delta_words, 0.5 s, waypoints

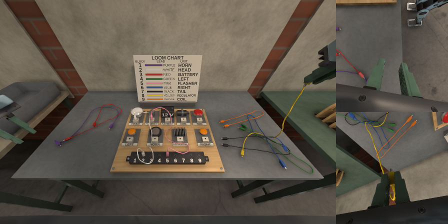R 439 166 310, 16 86 48, -95 0 32, 11. L -468 310 206, 29 95 -7, -26 1 -96, 28. Base. Head 0 45. Camera 543, 0 70 71, 100 0 0

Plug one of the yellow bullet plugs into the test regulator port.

R right 11 up 139 away 19 tipaway 25 ccw 17 tipright 4 close 10 L right 0
